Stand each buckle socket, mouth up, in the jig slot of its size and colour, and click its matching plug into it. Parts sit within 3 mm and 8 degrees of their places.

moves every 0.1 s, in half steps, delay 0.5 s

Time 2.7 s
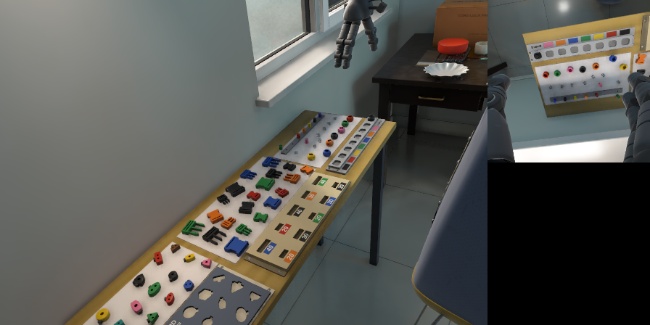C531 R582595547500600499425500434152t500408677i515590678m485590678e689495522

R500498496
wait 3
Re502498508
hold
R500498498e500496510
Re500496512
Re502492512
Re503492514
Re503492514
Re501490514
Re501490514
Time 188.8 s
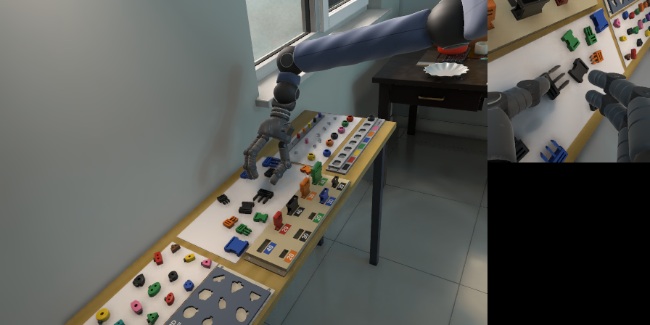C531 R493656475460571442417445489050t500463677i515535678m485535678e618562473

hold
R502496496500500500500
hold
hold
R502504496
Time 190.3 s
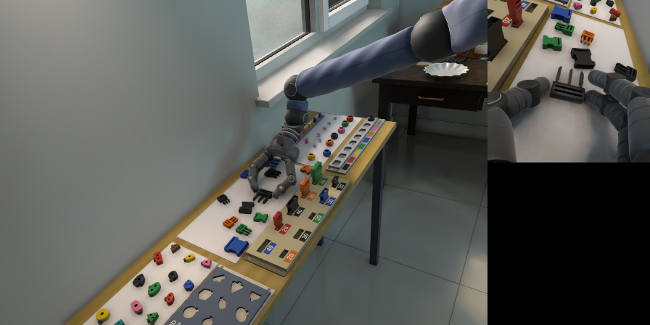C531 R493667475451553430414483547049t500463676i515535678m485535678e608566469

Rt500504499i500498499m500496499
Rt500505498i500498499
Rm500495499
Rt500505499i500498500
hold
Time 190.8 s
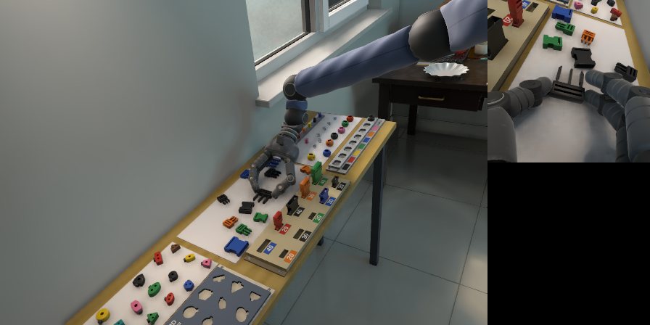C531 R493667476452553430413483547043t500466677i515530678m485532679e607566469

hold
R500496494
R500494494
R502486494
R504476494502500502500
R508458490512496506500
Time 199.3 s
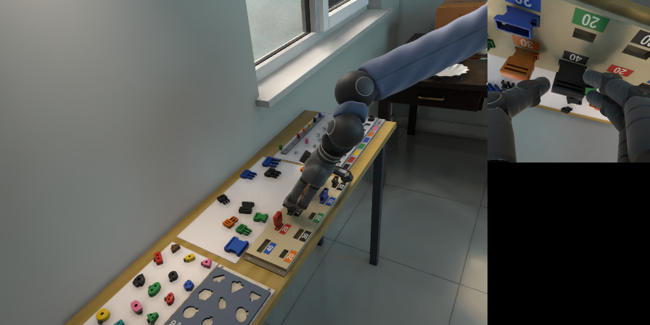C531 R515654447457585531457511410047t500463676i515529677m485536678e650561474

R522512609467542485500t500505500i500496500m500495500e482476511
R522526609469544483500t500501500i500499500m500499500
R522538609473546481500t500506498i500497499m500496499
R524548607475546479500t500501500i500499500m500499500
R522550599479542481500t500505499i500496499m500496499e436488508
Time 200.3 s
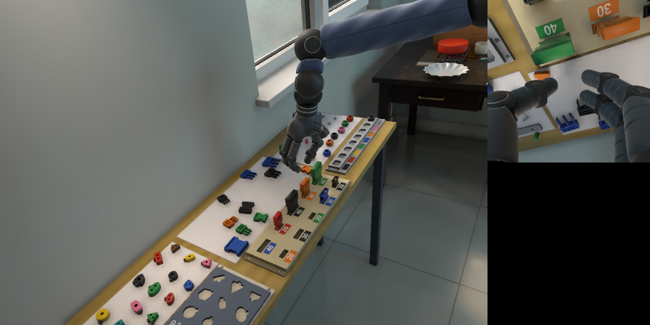C531 R524656490489599508414494449030t500473676i515526677m485527678e641553478

R500496496
hold
hold
hold
R500506500500500502500
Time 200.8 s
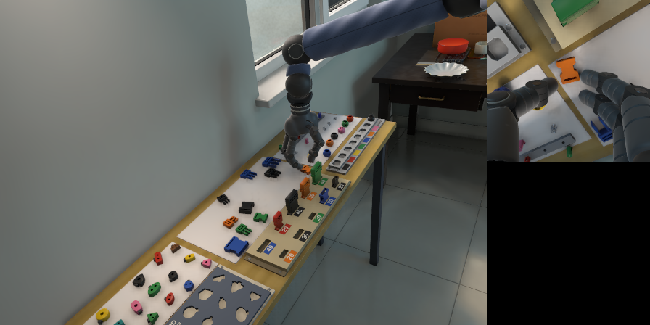C531 R526664503499600501406499466029t500474677i515525678m485525678e629545481

R498514500500502502500
R500516500
R500514498
R500508498
R500502496
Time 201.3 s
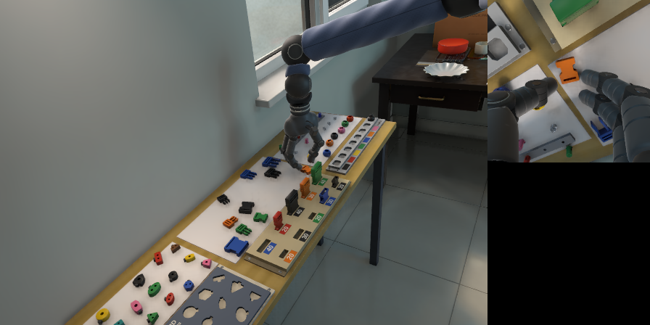C531 R526664503499600501406500466029t500473677i515525678m485525678e628545481

hold
Rt500505500i500495500m500494500
hold
Rt500505500i500495500m500494500
Rt500501500i500499500m500499500
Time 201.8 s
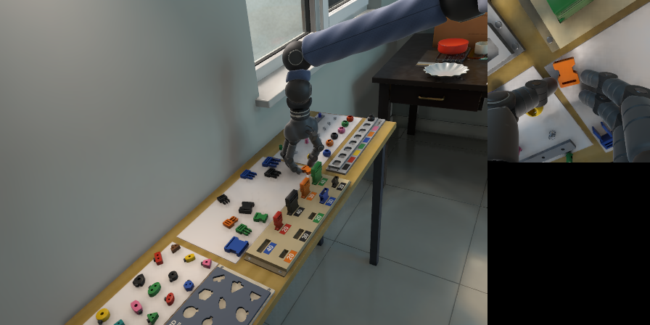C531 R526668504499600501406499467029t500473677i515525678m485525678e627547480

R500500498t500504498i500497499m500498499
Rt500505498
Rt500506498i500496499m500497499
hold
hold
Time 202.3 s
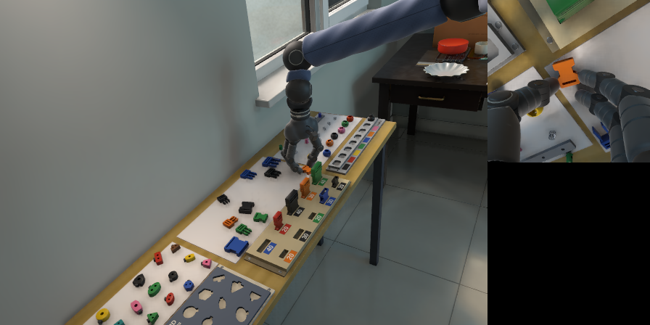C531 R526668504499600501406499467022t500476677i515522678m485519678e627547480

R500490496
R498480494500496500500
R488470488500484500500
R473468481500470500500t500503499
R453478468500448500500m500501500
R434488456500430500500t500502500
R424496449500418498500
R422498449502412500500
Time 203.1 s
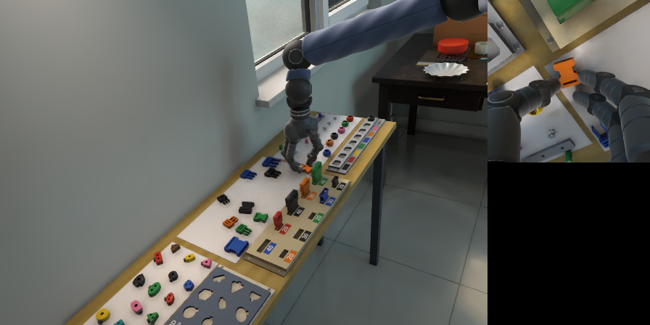C531 R525666503498600501406499466019t500478676i515522678m485517677e628547480

R422504447502412500500e419496487
R424510449500414500500t500504499i500495499m500499500e415496483
R428512451500418500500e419502479
R436512456500426502500e431502481
R455510468500448502500i500494498e449500484
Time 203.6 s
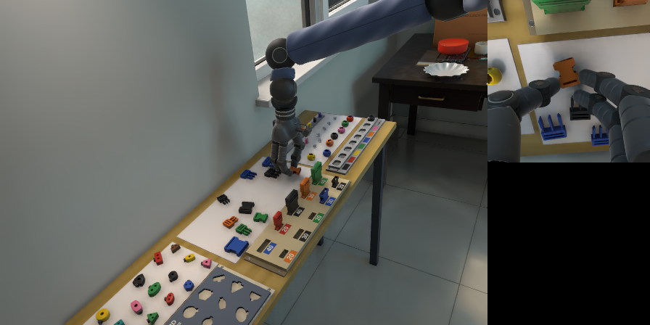C531 R512662494499600500436499423020t500477677i515522678m485517677e615545480

R473504479500468502500m500499500
R490502490500484500500
Rt500503499i500495499m500501500
Rm500501500
R502496498
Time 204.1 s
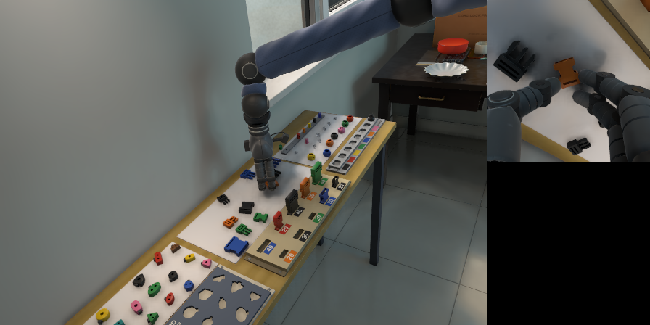C531 R492666482499600499509499400019t500478677i515522679m485517677e595545475

Rt500502499i500496499
Rt500501500i500499500
R502494498t500499500i500501500
Rt500498500i500502500m500502500
R502492498500502502500t500497500i500503500m500504500
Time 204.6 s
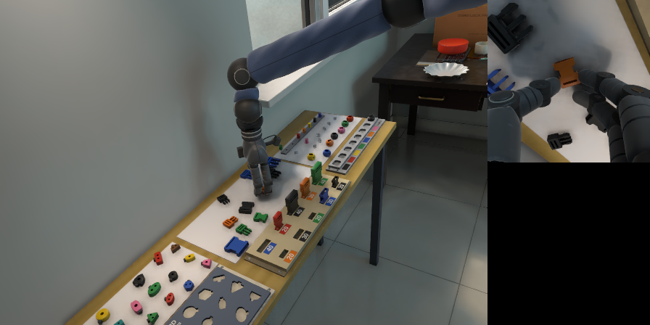C531 R488667479499600498525499403019t500478677i515522679m485517677e591544474

R502484498498510504500t500496500i500504500m500505500
R504474498494522508500t500495499i500504499m500508500
R506460500487542515500i500502499
R512450504477560521500t500501500i500499500m500503501
R512446504469570523500t500502500i500498500
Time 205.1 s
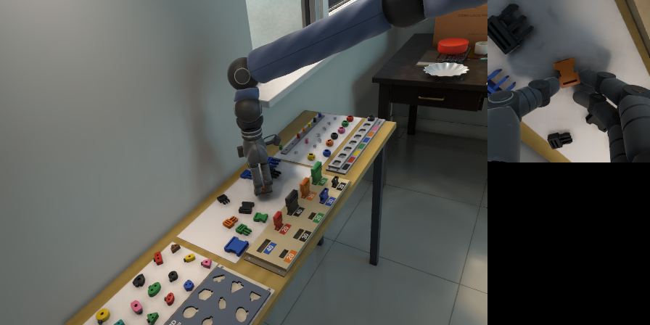C531 R488667479499600498524499403022t500476677i515524679m485517677e591544474

R514452503463574521500
R512466506459574518500
R512482506453574516500
R512494504448572514500
R512500504444568512500
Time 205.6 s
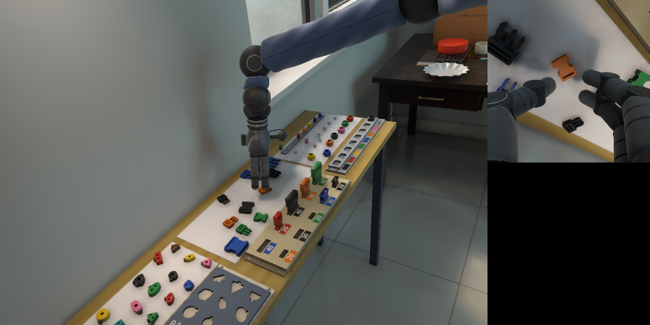C531 R489659479487599491495490401032t500471676i515527678m485526678e605545478

R512506504440566510500e561546482
R512514504438562506500
R512522506434558505500
R512530504430556503500
R512534504426552499500
